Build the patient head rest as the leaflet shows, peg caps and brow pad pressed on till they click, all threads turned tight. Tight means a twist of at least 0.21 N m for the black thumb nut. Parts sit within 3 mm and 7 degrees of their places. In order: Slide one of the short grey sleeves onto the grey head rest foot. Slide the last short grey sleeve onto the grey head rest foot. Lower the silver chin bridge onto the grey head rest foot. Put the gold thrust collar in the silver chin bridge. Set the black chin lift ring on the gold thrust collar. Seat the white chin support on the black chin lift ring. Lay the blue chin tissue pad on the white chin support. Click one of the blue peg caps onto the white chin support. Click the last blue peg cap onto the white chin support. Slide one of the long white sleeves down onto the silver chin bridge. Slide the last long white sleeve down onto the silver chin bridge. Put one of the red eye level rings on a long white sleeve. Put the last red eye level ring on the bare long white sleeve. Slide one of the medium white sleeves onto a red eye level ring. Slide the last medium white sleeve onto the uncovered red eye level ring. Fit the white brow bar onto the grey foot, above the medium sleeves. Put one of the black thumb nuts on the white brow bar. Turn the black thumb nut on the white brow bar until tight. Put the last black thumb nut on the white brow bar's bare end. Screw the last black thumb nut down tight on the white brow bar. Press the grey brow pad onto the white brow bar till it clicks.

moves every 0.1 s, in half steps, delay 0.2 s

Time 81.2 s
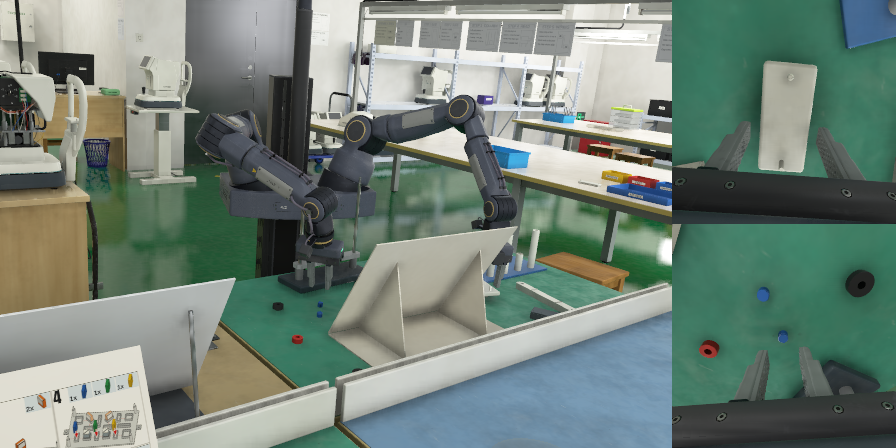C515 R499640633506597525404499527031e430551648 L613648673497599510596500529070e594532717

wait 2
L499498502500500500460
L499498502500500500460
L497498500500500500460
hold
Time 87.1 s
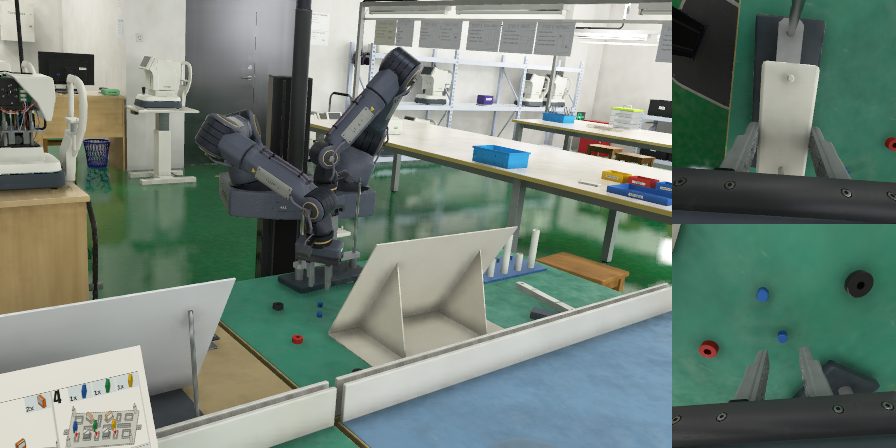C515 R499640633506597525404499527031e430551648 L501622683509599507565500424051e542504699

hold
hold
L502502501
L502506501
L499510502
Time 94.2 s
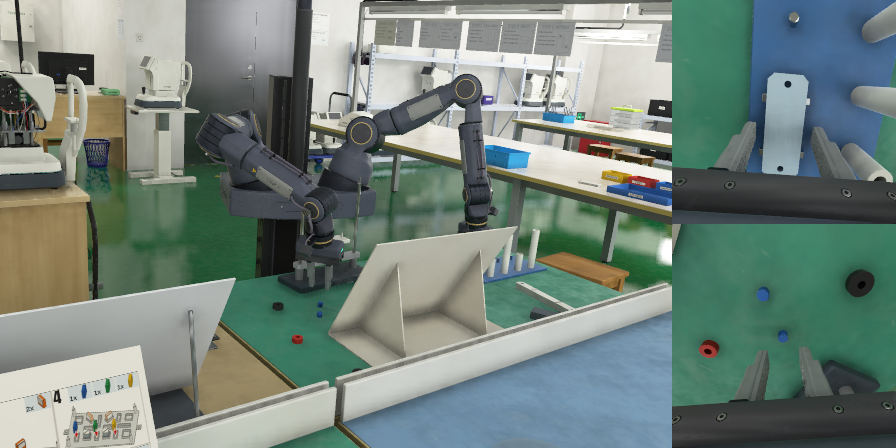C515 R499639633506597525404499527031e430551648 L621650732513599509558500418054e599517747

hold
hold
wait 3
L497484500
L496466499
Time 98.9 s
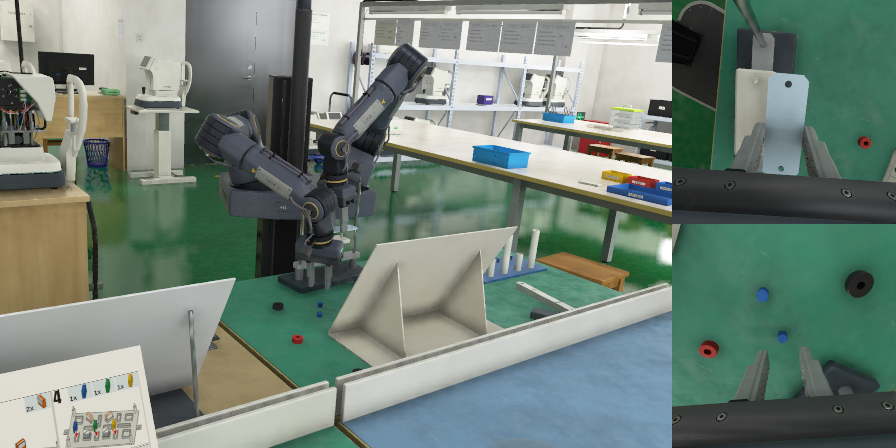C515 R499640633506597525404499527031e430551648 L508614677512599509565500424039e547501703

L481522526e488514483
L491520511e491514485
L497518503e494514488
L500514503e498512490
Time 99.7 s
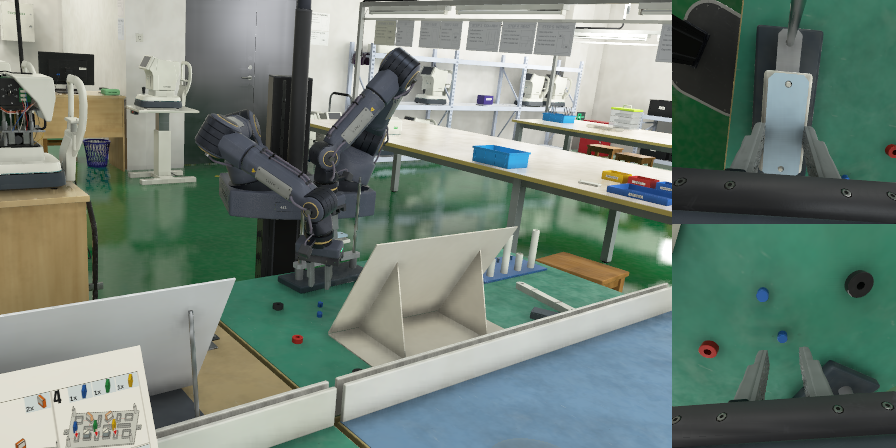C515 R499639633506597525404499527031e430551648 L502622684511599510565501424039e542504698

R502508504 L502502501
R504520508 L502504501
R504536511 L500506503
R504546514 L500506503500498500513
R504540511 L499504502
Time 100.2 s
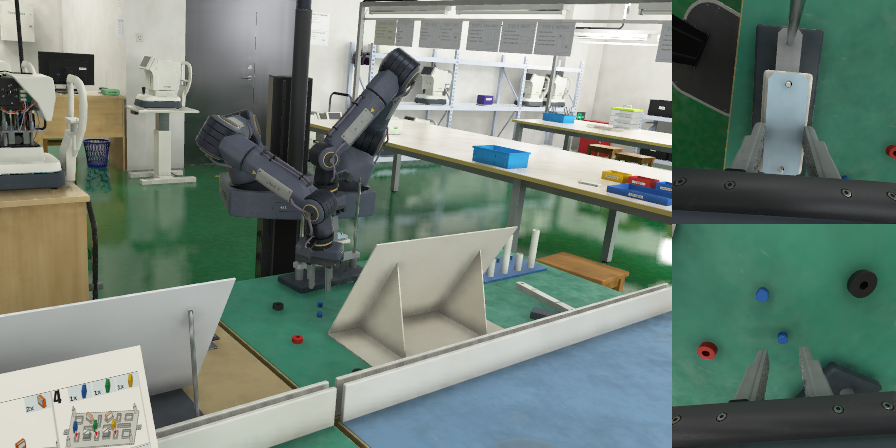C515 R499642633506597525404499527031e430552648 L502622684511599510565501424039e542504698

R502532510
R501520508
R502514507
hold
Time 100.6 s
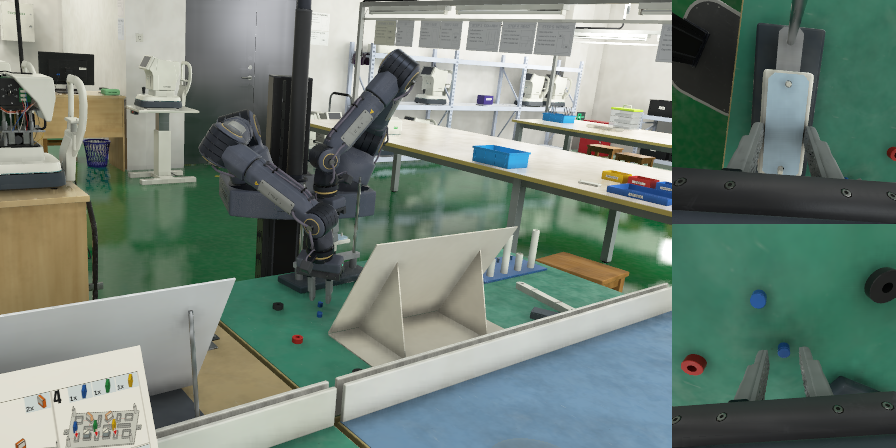C515 R500651635506597525404499527031e432557648 L502623684511599511566501424050e542505697

R500500503500498500500
R499498502501498498468
hold
hold
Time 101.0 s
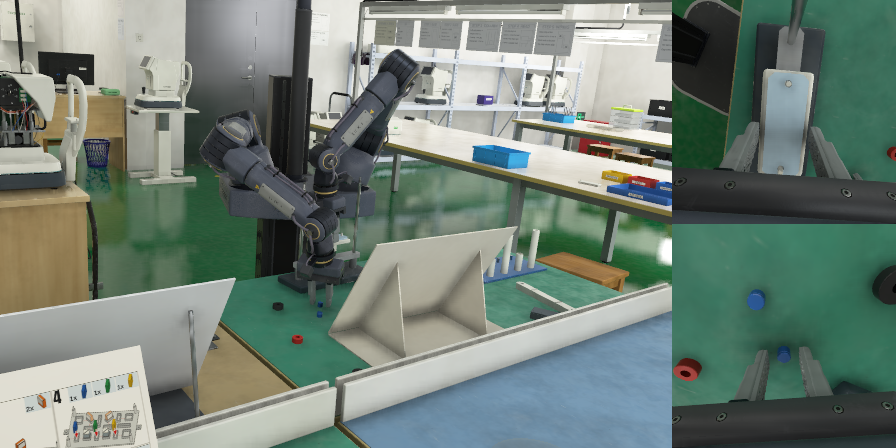C515 R500653636506597525404499526031e433558648 L502623684511599511565501424052e542505697

hold
hold
hold
hold
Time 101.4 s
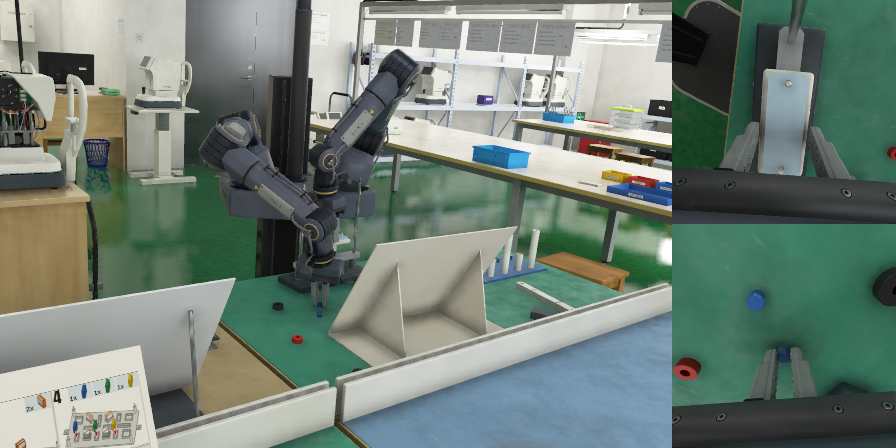C515 R500653636507596526403500526013e432559648 L502623684511599511565501424052e542505697

hold
hold
hold
R502498504
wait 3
L500482503
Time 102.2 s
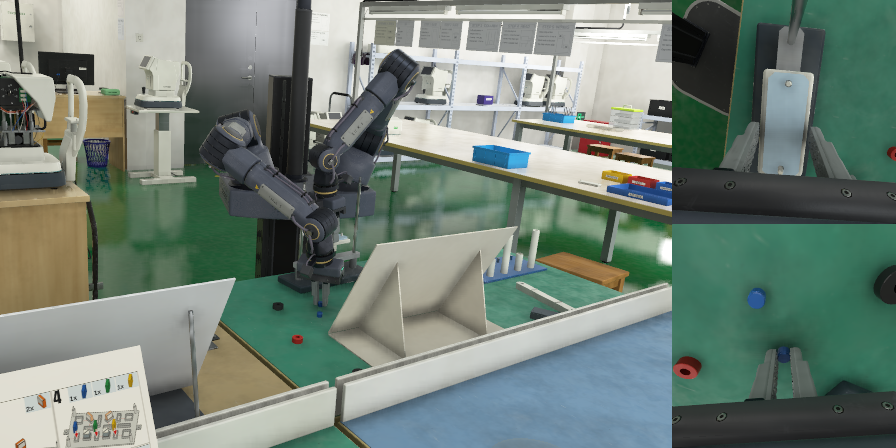C515 R500653636507596526403500526013e433559648 L502623684511599511565501424052e542505697

R500496500 L503464503
R499484502 L514454501501500498500
R500468503 L533458501501498498500
R504444508 L560476500503496497500
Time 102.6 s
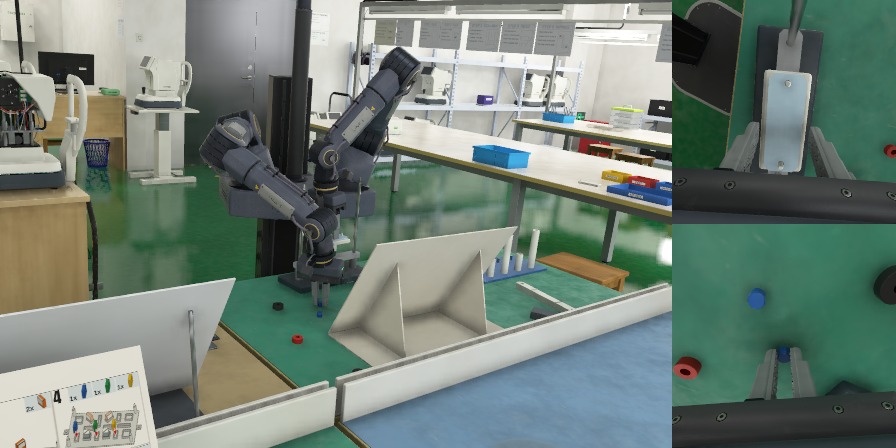C515 R500652636507596526403500526013e432558648 L502620684511599510565501424052e543503700

R508424519e490454502 L588498499505494494500
R515428538e492458504 L602512501506490492500
R523436557 L610516504509488489500
R526440570 L608520513513484487500
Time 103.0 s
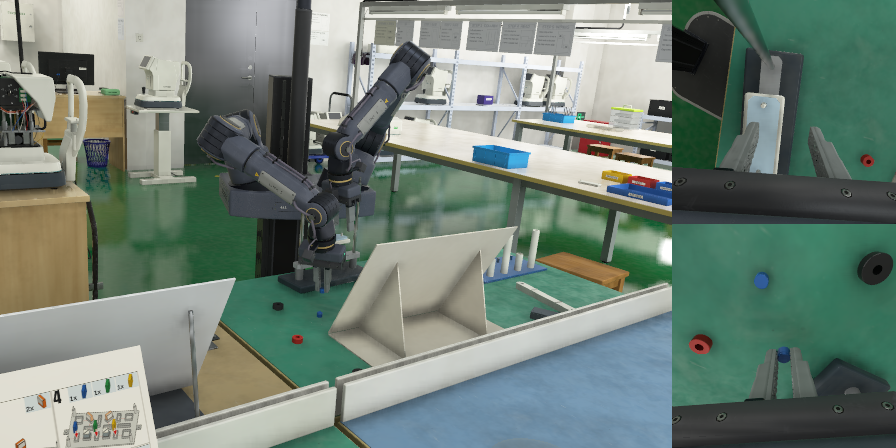C515 R501641638507597525404500526013e431551648 L515615683514598513567501426052e551499706

R526440575 L603524522514480486500
R522442580 L600528532514482486500
R519446585 L595530539512486489500e537520502
R512452590 L584526540508490494500e538516510
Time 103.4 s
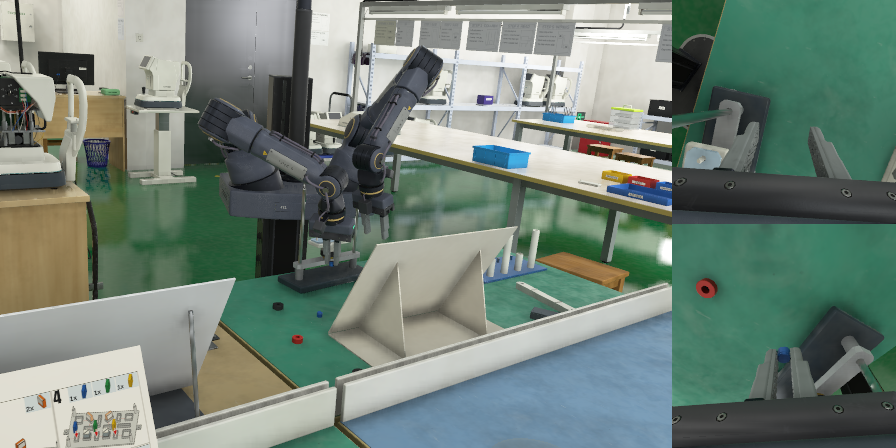C515 R506628652507597525404500526013e431540650 L539619685520595524576501435052e559502708

R507458593 L572520535504494495500e531510515
R506468598 L551512526
R509476597e522476510 L529506516
R509482587e526484509 L514502509
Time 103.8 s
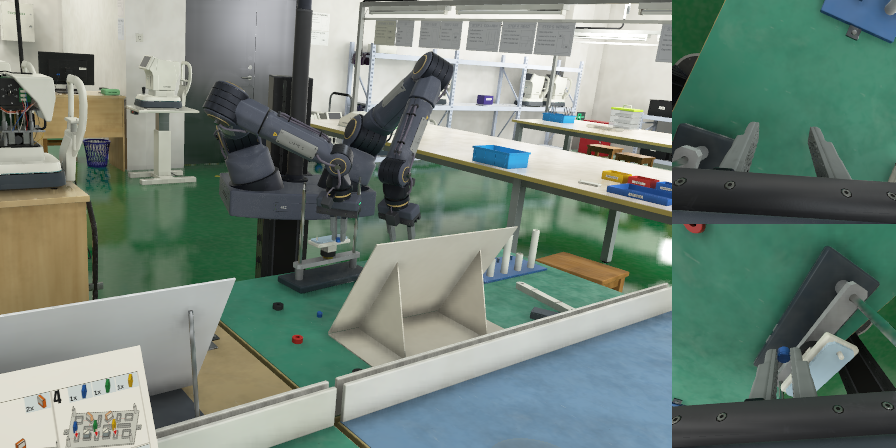C515 R509617671507597525404500526013e433530653 L558625693523592532581500442052e567505710

R510488570
R508492550
R503496531
R501498514
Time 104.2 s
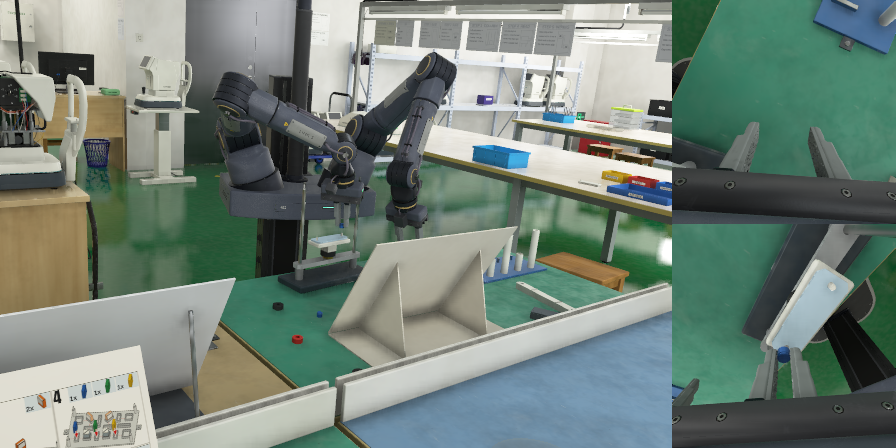C515 R512613689507597525403500526013e439525655 L562626695523592532581500442052e569505711

hold
hold
hold
hold
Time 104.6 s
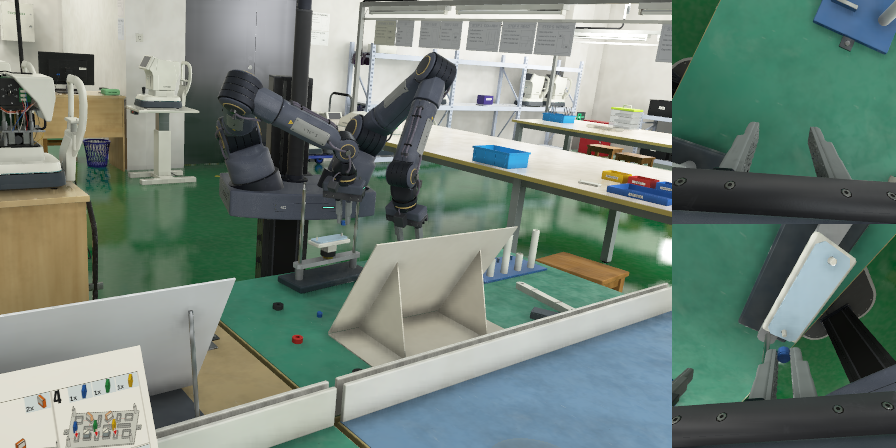C515 R513613693507596525403500526013e441524656 L562626695523592532581500442052e569505711

hold
R497500500 L497498500
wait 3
R497510500
R497520497
R496524499
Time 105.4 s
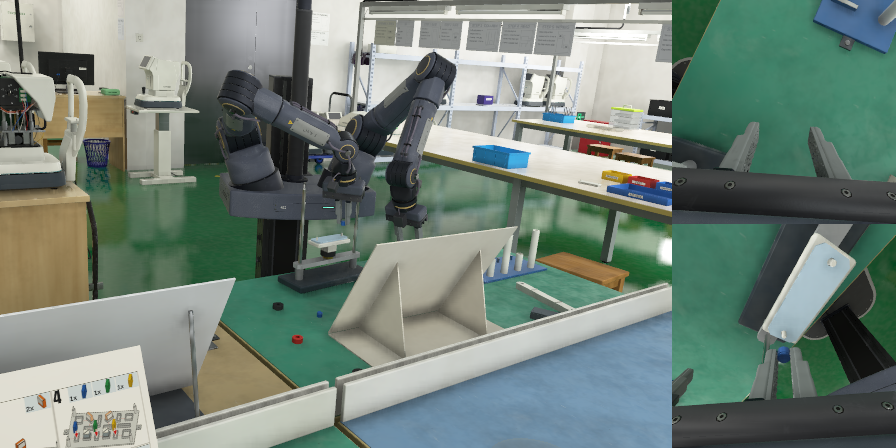C515 R512613693507596525403500526013e441524656 L562626695523592532581500442052e569505711

R497522500
R499518502
R499514502
hold
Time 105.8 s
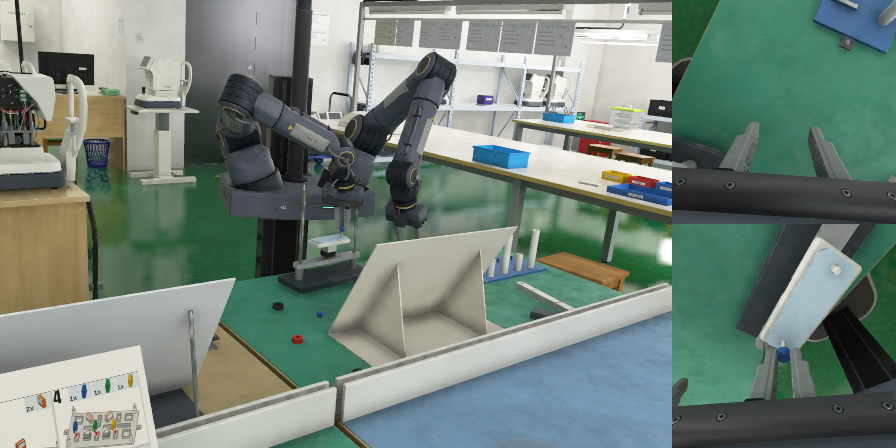C515 R512618693507596526403500526013e442527655 L562626695523592532581500442052e569505711

R499502502
hold
hold
R499500502
R499504502
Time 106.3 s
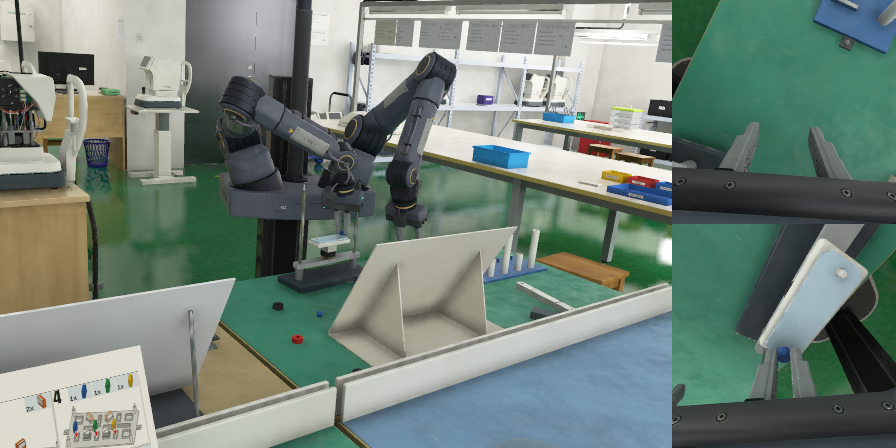C515 R512620693507596525403500526013e442528655 L562626695523592532581500442052e569505711

R499508502
R499508502
R497508500
R497510500
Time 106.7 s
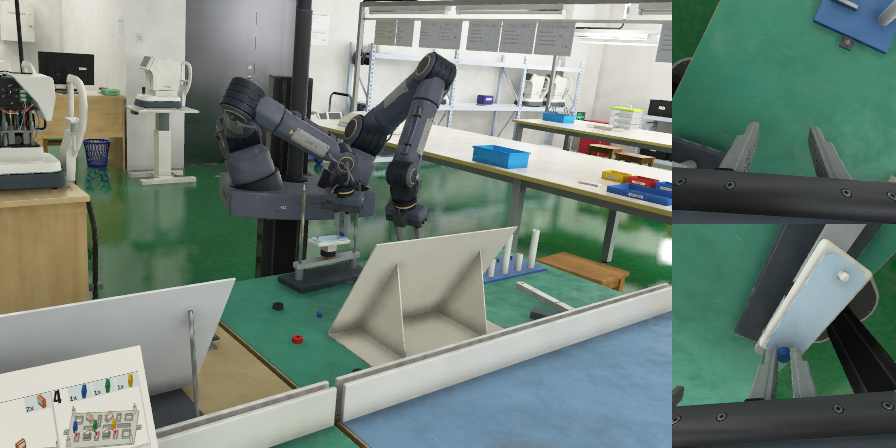C515 R512621693507596526403500526013e443528655 L562626695523592532581500442052e569505711

hold
hold
R497502500
R497498500
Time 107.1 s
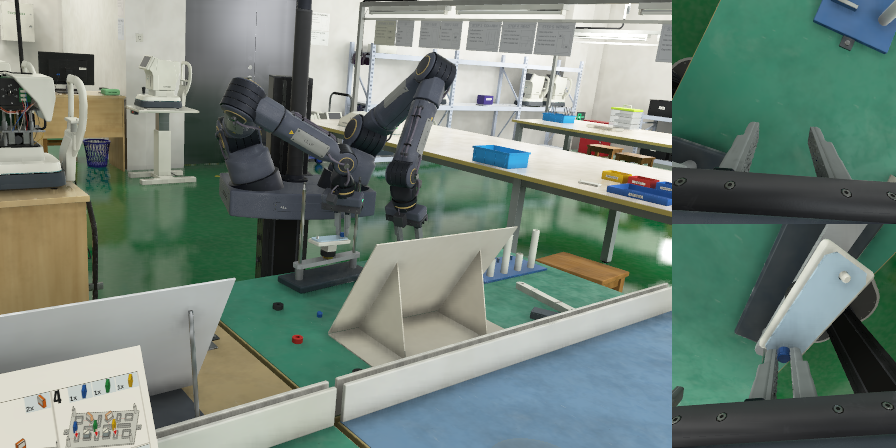C515 R512622693507596526403500526013e443529654 L562626695523592532581500442052e569505711

R497492500
R497490500
R499492502
hold
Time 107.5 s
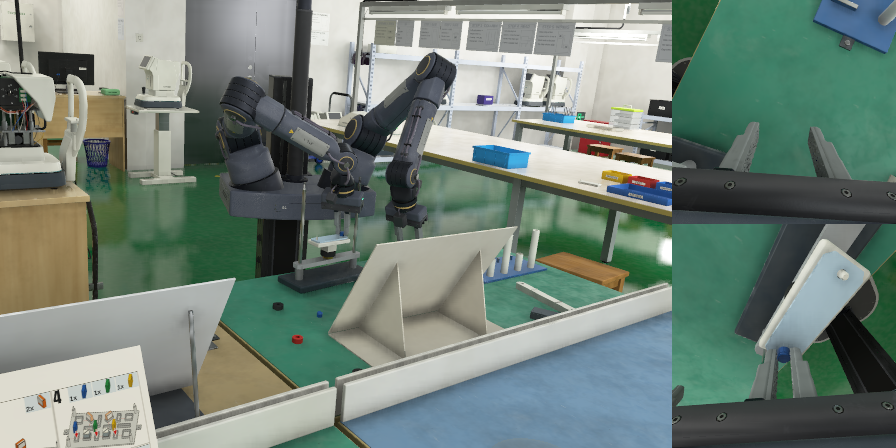C515 R512621692507596526403500526013e443528655 L562626695523592532581500442052e569505711

hold
hold
R499502502
R499504502
R499508502
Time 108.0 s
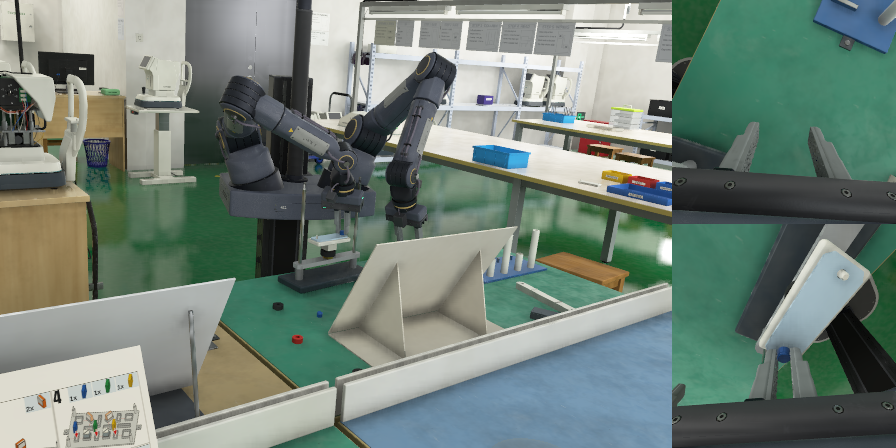C515 R512620693507596526403500526013e442528655 L562626695523592532581500442052e569505711

R499510502
R497510500
R497512500
hold
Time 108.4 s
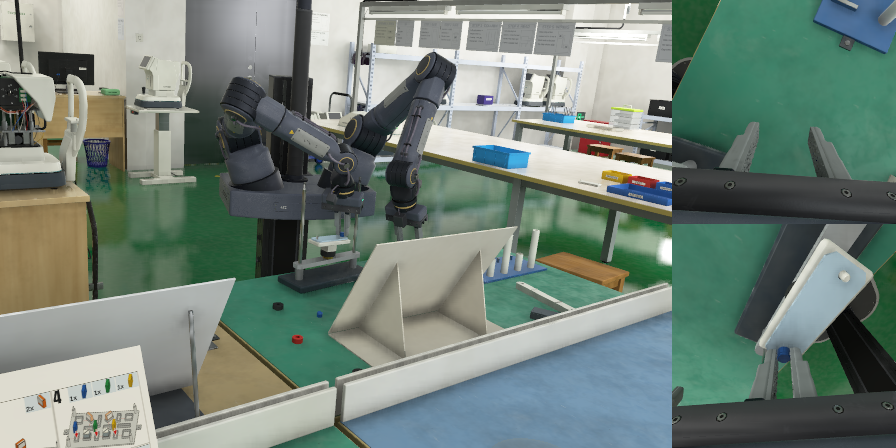C515 R512621693507596526403500526013e443528655 L562626695523592532581500442052e569505711

hold
R496508499
R496504499
R496498499
R496494499
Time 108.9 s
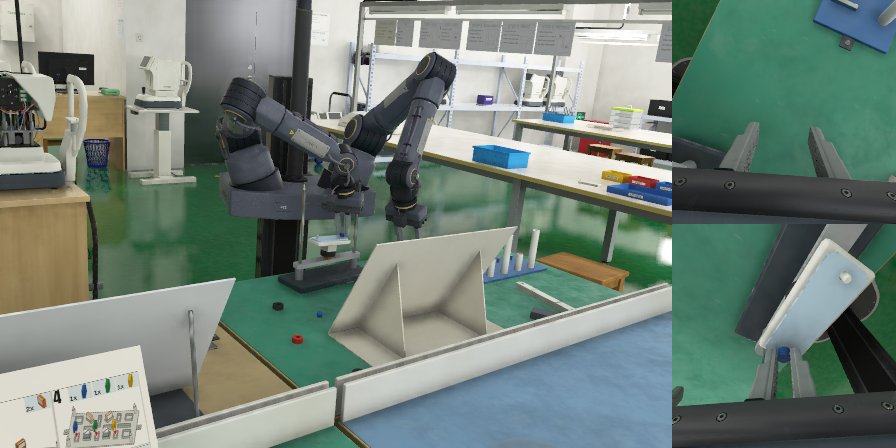C515 R512622693507596526403500526013e443529654 L562626695523592532581500442052e569505711

R497492500
R499490502
hold
hold
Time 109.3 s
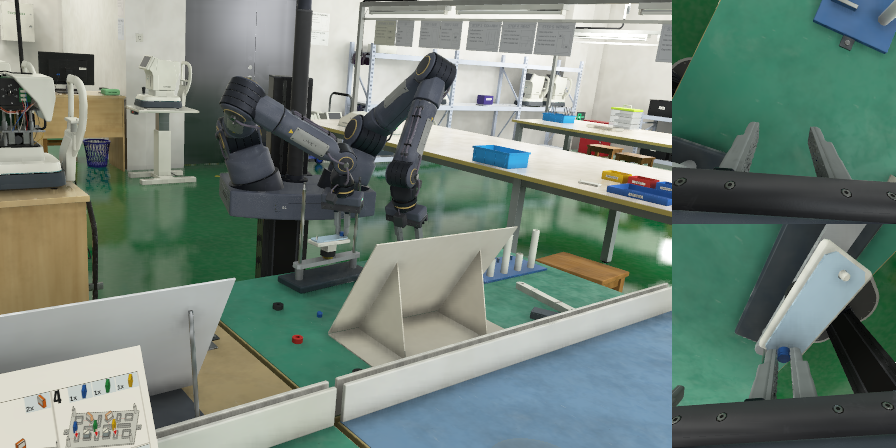C515 R512621692507596526403500526013e442528655 L562626695523592532581500442052e569505711

hold
R499500502
R499502502
R499504502
R499504502500500500513
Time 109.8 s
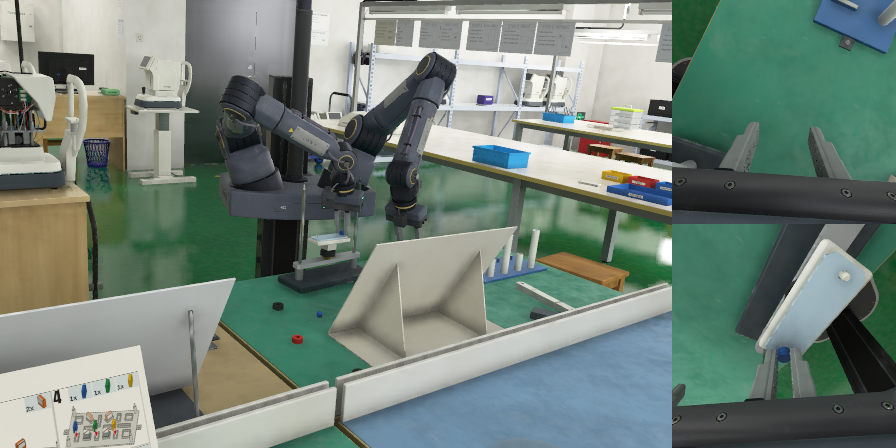C515 R512620692507596526403500526013e443528655 L562626695523592532581500442052e569505711

hold
hold
hold
hold
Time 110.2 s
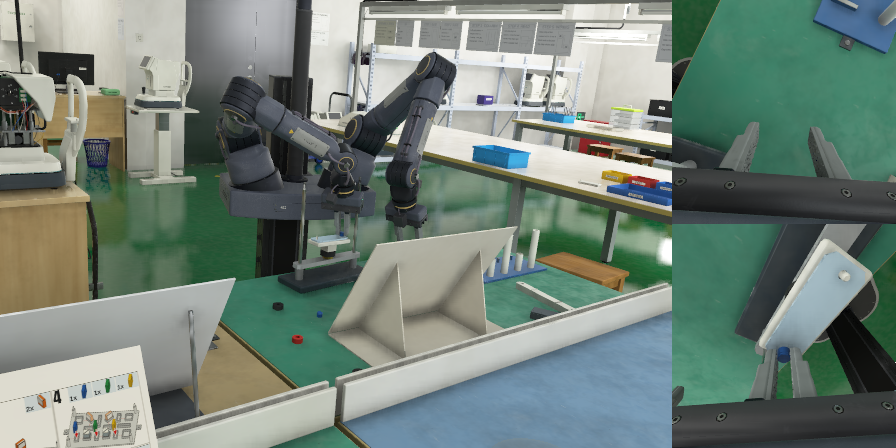C515 R512621692507596526403500526015e443528655 L562626695523592532581500442052e569505711

hold
R499482502e488494498
R498466499498500499506e486488501
R499464486497500500500
R499472466493500502500
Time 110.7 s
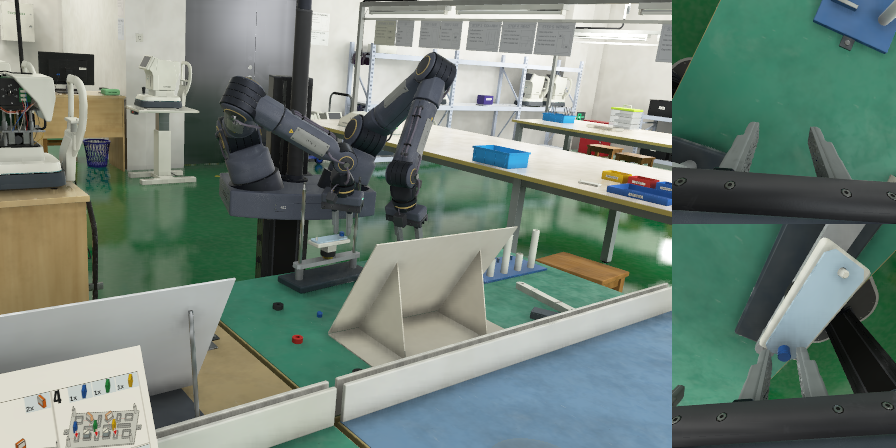C515 R512620692507596526403500526026e442528655 L562626695523592532581500442052e569505711

R501494436487500503500
R502518412483500505500
R496530397478500508500
R489532396474500507500e507508498
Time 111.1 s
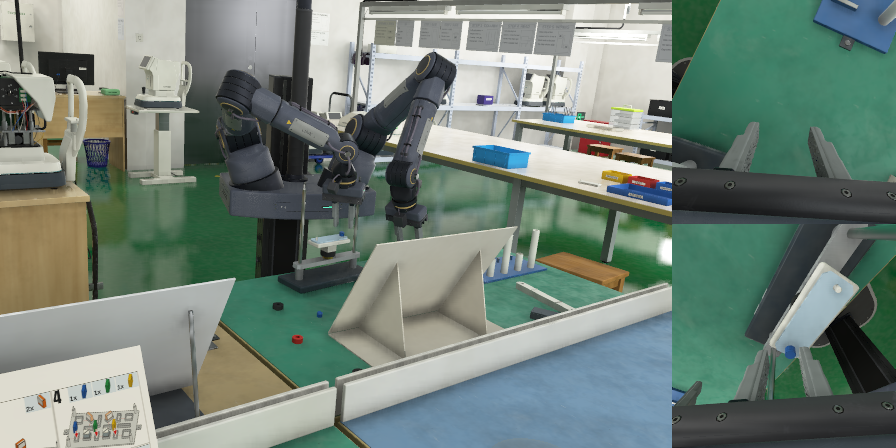C515 R512615685506598520403500526032e440524656 L562626695523592532581500442052e569505711

R475534395468500508500e501504498
R463534400467500509500e502498501
R461536402468500508500e503502500
R463542400471500507500e501512496
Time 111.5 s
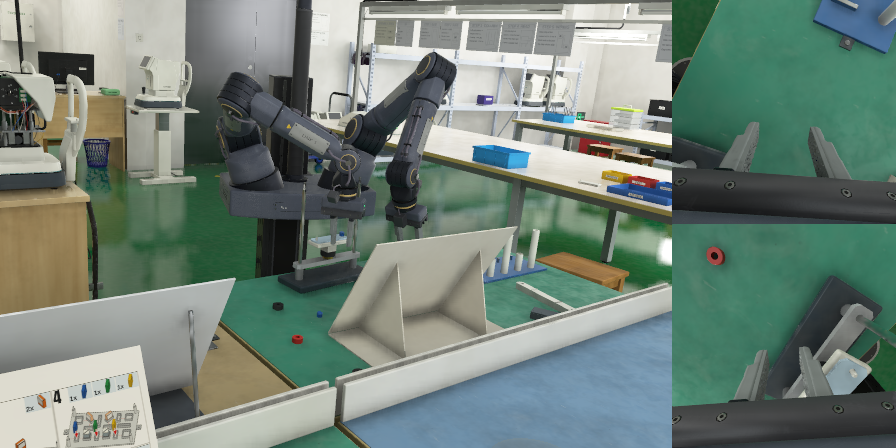C515 R510622661500600502403500526032e441526655 L562626695523592532581500442052e569505711

R471544402478500505500e503526490
R479546403483500505500e503536487
R487542412489500501500
R491534428492500501500
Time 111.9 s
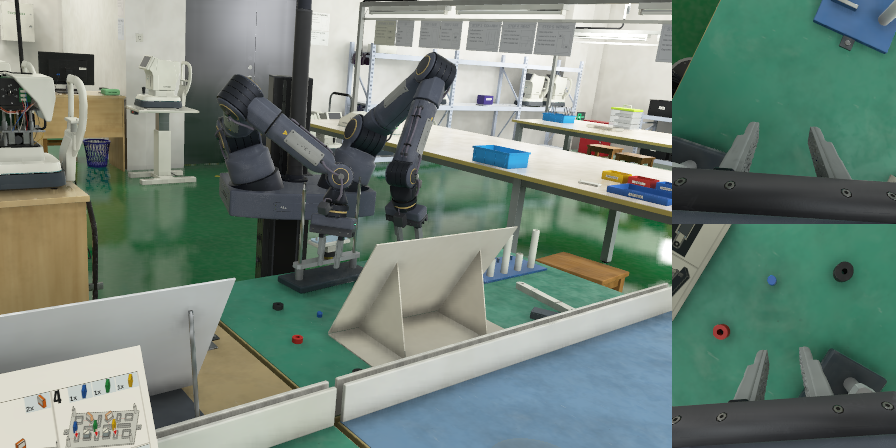C515 R502631640495598482403499526032e441528654 L562626695523592532581500442052e569505711

R494522451
R497514472497500500500
R500506487497500500500
R500500497
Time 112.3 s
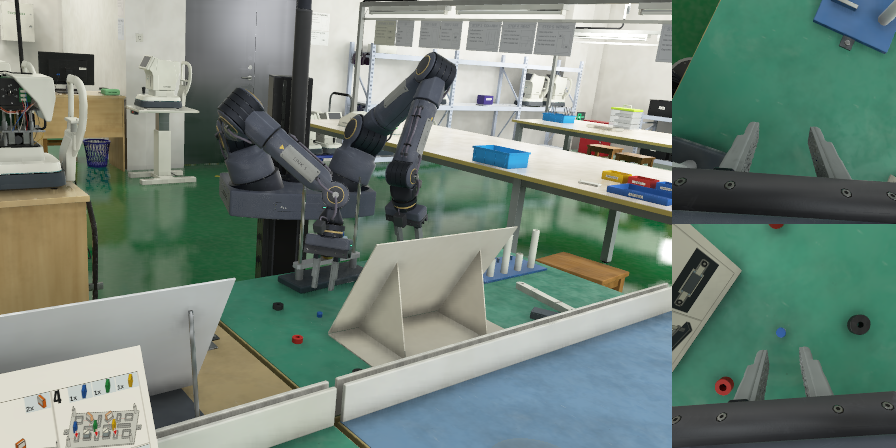C515 R500639623493597476404499526032e442536652 L562626695523592532581500442052e569505711

hold
hold
R500510500
R500522497
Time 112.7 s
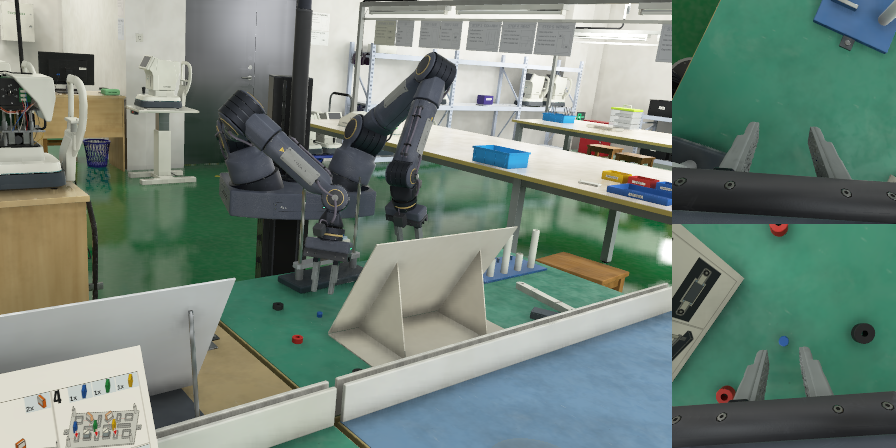C515 R500639622493597475404500526032e443537652 L562626695523592532581500442052e569505711

R498536493
R495544491
R496542492
R496534492e499534494
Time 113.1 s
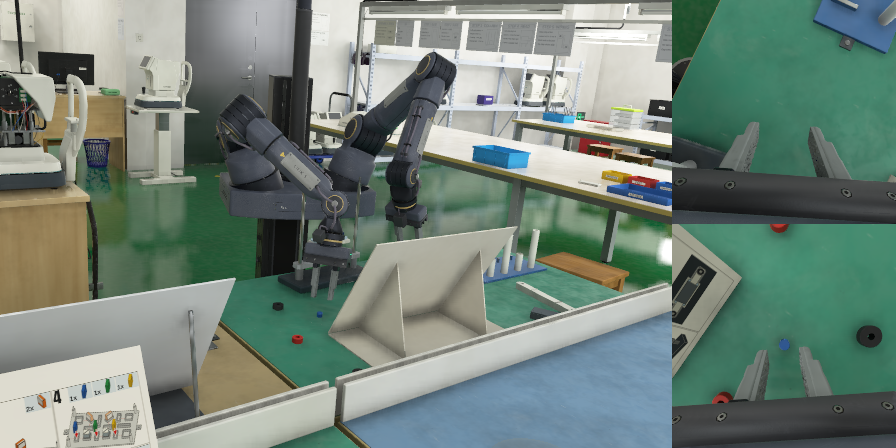C515 R500644620493597475404499526032e444540651 L562626695523592532581500442052e569505711

R498522496
R497512497
hold
R499500502
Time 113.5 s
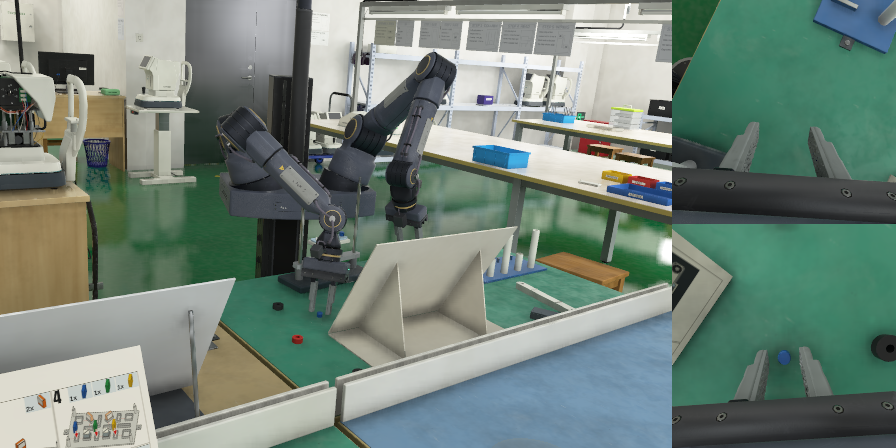C515 R500652619493597475404500526032e445546650 L562626695523592532581500442052e569505711

R499500502500500500468
hold
R499498502
hold
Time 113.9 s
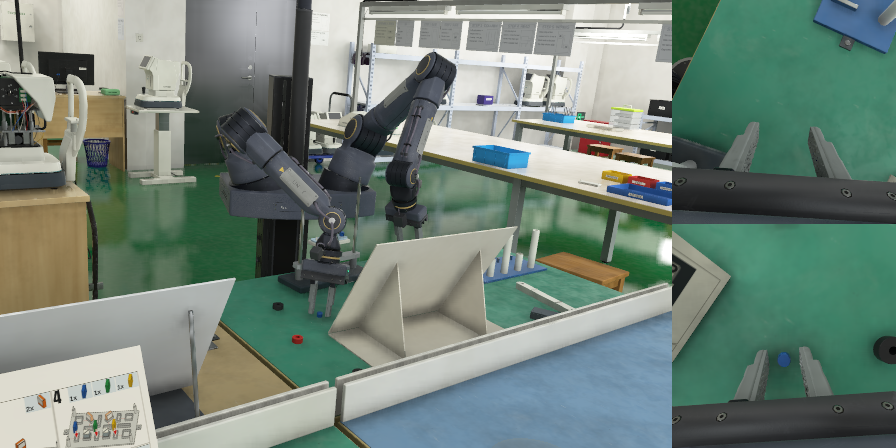C515 R499653618493597475404499526032e445547650 L562626695523592532581500442052e569505711

hold
hold
hold
hold
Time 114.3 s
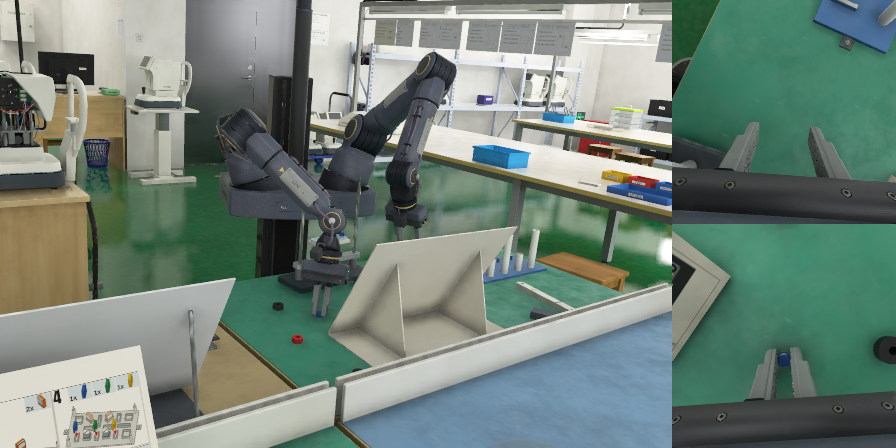C515 R499653618493597475404499526013e445547650 L562626695523592532581500442052e569505711

R499484502 L512496507500500500488
R499466502 L530494511
R502444504 L556490520503498500500
R501428508 L578486530504496498500
R506426521 L592484536504496495500
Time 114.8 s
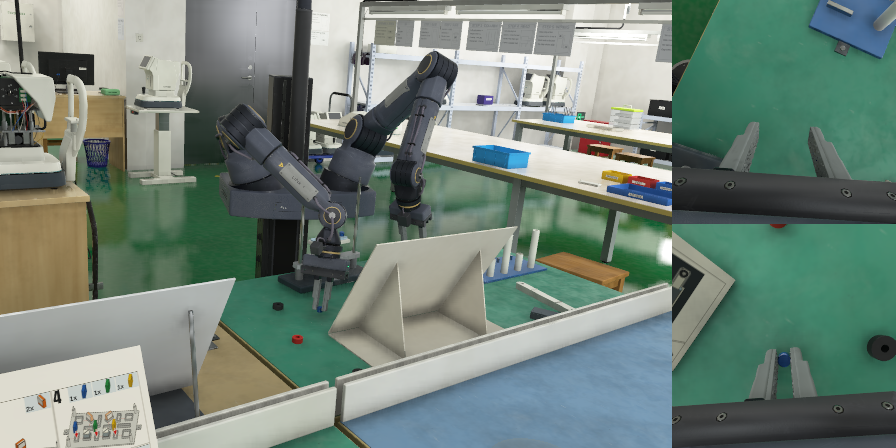C515 R499648618493597475404500526013e444544650 L566625696523592532581500442045e570504713

R511434537500498500500 L593482537504494495500
R513438557500494500500e494454513 L595480539507492495500
R513442575500492500500e495454516 L594480540507492495500
R515452587500492500500e503456518 L591480540508492494500
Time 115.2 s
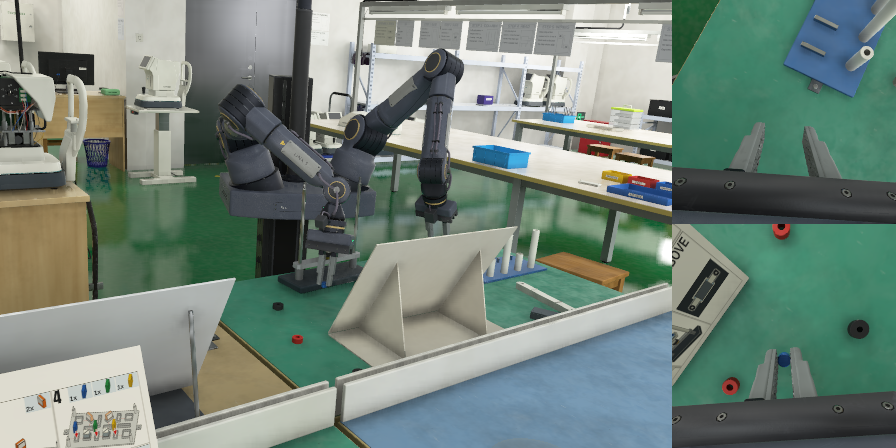C515 R501633624493597475403500525013e443533653 L587622704524590537584500445040e576502721

R514458594500492500500e510458519 L594478543511490493500
R513466595502492501500e513464519 L591480543511488493500
R513470598502490501500 L591480546513486493500
R509472597502490501500 L587478545515486491500
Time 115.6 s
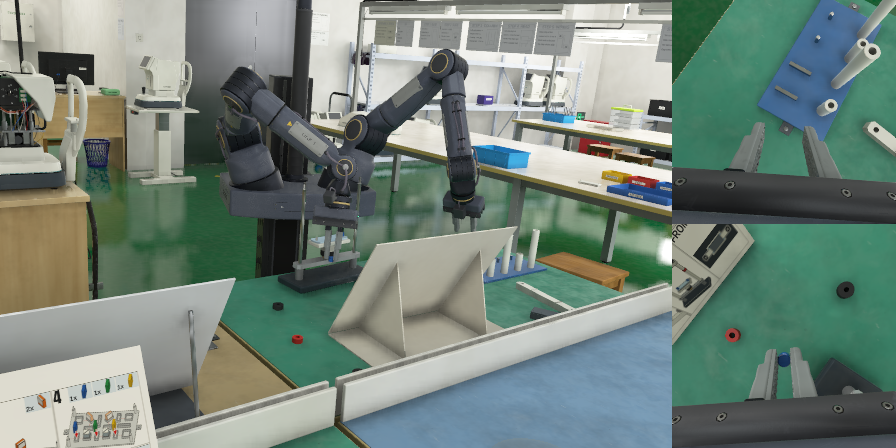C515 R505623643495596474402500519013e443523657 L607618712524586544587500452040e580502728

R500472598500490500500 L590478545515486491500
R486474597501490498500e505470519 L593484544513486493500
R470478584503492500500e495474516 L590492542513488493500
R454482563502494501500e481474513 L593502537513488493500
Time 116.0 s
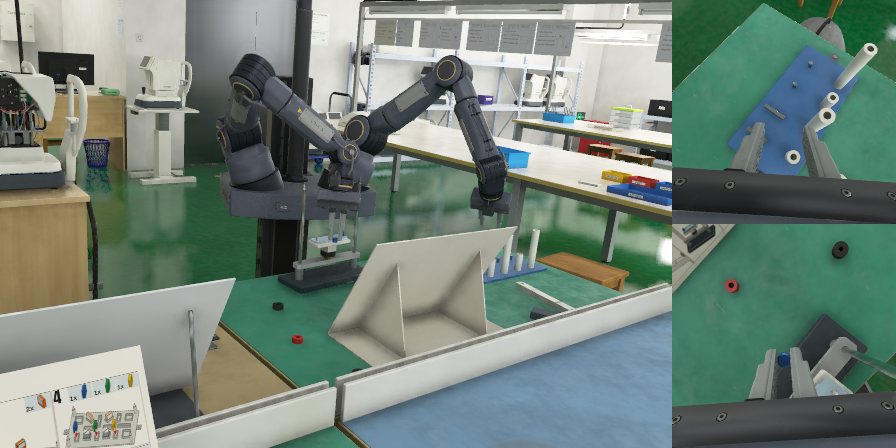C515 R506617664497596474401500511013e447515662 L628614722523580556592501461040e584505730

R447488537502494501500 L593512532512488494500
R455494517 L589524524509490495500
R471498504 L584534517508494496500
R486500501 L574540511
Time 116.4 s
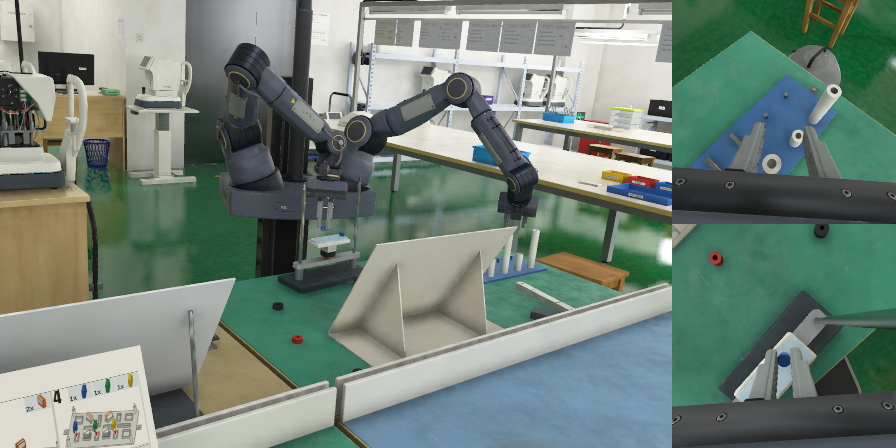C515 R497614676498597474400499506013e443509665 L649615729520573565596500471040e592516728

R494500501 L556540504501500498500
L537530499
L518520497500500497500
L506508499
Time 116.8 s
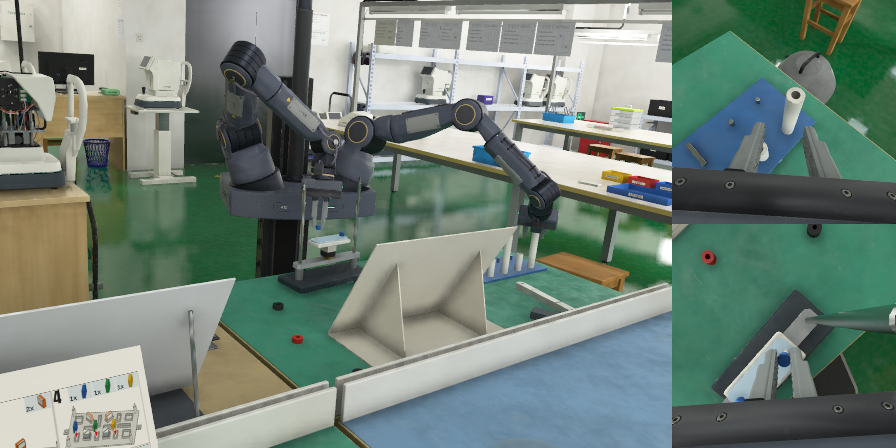C515 R495614676498597475400499506013e440508666 L663624731518571568596501473040e599533725

L500500500
hold
hold
hold
hold
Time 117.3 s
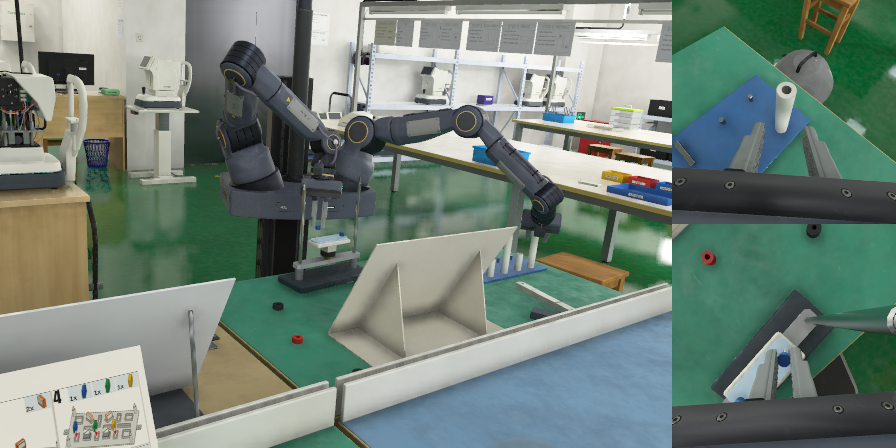C515 R495614676498597475400499506013e440508666 L665626731519571568596500473040e600538725

hold
hold
L497496500
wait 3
R496510502
R494520501
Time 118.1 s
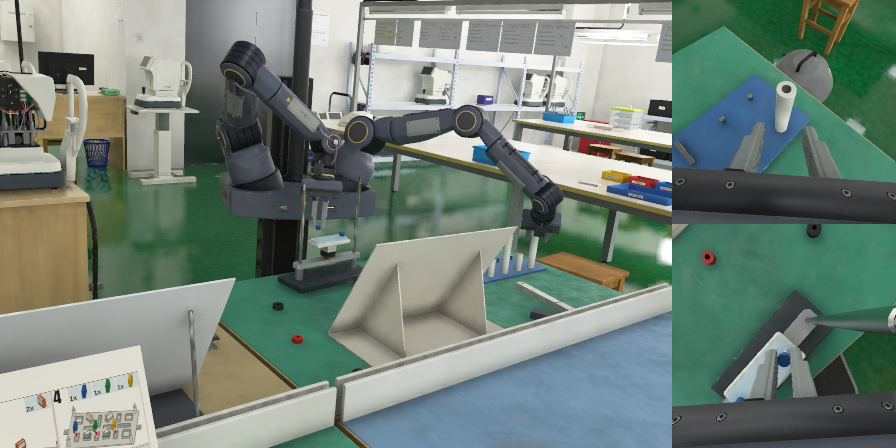C515 R495614676498597475400499506013e440508666 L665626731519571568596500473040e600538725

R494524501
R497522500
R499518502498500499500
R499514502
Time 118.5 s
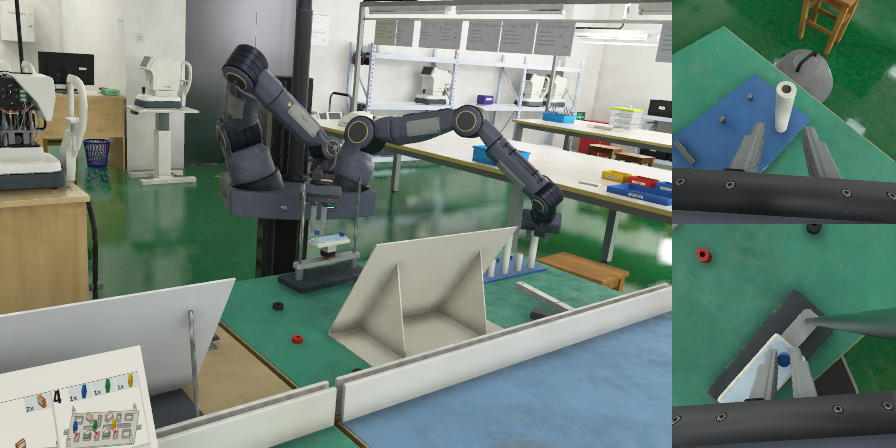C515 R494618676498597475400499506013e442510664 L665626731519571568596500473040e600538725

hold
hold
hold
R497502500
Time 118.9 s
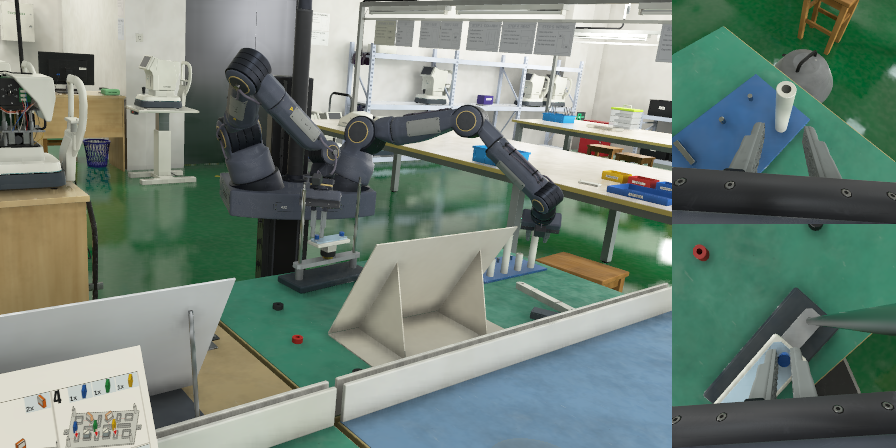C515 R494621676498597474400500506013e444512663 L665626731519571568596500473040e600538725

R497504500
R497506500
R499508502
R499510502500500500500
R499510502
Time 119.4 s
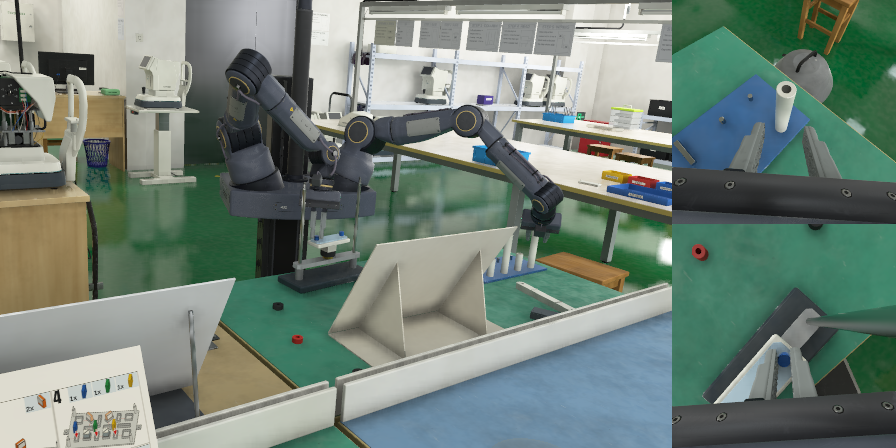C515 R494621676498597474400500506013e444512663 L665626731519571568596500473040e600538725

hold
hold
R499504504
R499498504
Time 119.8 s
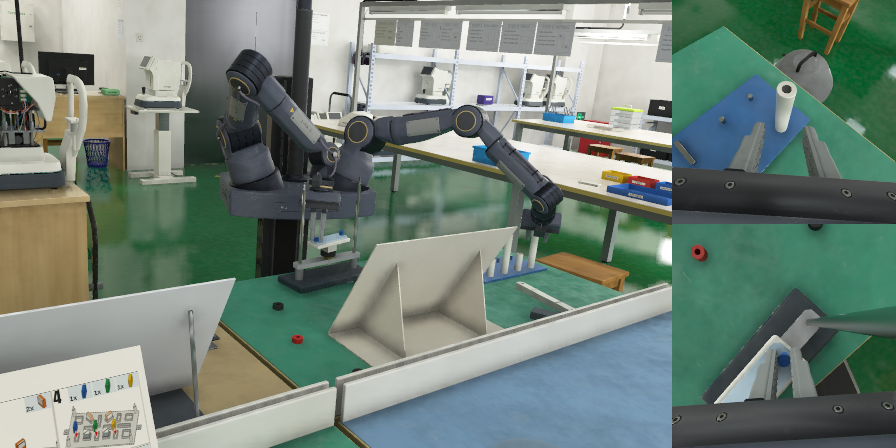C515 R494622676498596474400499506013e445513663 L665626731519571568596500473040e600538725

R500494503
R499490502
hold
hold
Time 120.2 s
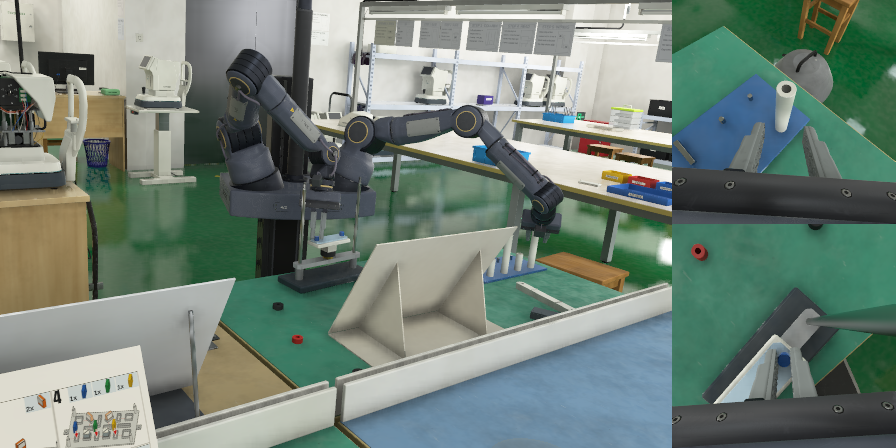C515 R494621676498597474400499506013e445512663 L665626731519571568596500473040e600538725

hold
L500508510
R499502502 L502520523
R499504502 L505536538
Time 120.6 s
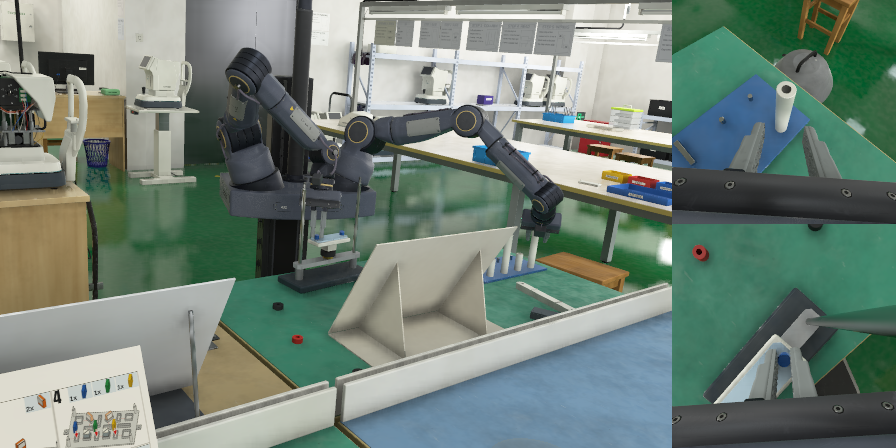C515 R494621676498597474400499506013e444512664 L665626731519571568596500473040e600538725

R499502502500500500513 L507544545
R497500500 L507540542
L506528531e515524520
L504518521e509516515
